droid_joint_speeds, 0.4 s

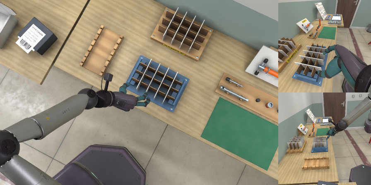R joints -89 60 -50 108 -22 26 162, 485 247 138, 57 19 -80, 32 -95 1, 75, tips 15 8 124, 24 87 125, 8 109 123, -10 40 66, -21 40 59. Torso joints 746. Camera 382 79 1389, 8 12 -99, 77 -64 -1

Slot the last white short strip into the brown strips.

[-0.49, -0.36, -0.24, 0.44, -0.09, 0.11, 0.07, 0.35, 0.000, 0.000, 0.000, 0.000, 0.000, 0.000, -0.003, -0.045, 0.001, 0.000, 0.000, 0.000, 0.000, 0.000, 0.000, 0.000]
